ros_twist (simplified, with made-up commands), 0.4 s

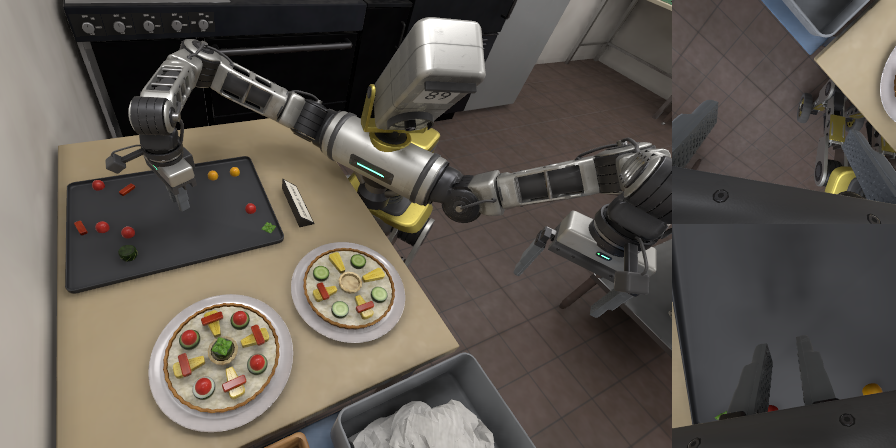R 439 -283 79, -4 1 -100, -22 -97 0, 23. L 292 413 235, 0 0 -100, 0 -100 0, 110. Base. Camera 772 232 675, -61 -27 -74, -54 83 14

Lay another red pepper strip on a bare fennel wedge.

right_twist: {linear: {x: 0.015, y: -0.235, z: -0.028}, angular: {x: 0.00, y: -0.06, z: 0.36}}
right_gripper: {position: 0.023}
left_twist: {linear: {x: 0.000, y: 0.000, z: 0.000}, angular: {x: 0.00, y: 0.00, z: 0.00}}
left_gripper: {position: 0.110}
cmd_vel: {linear: {x: 0.000, y: 0.000}, angular: {z: 0.000}}
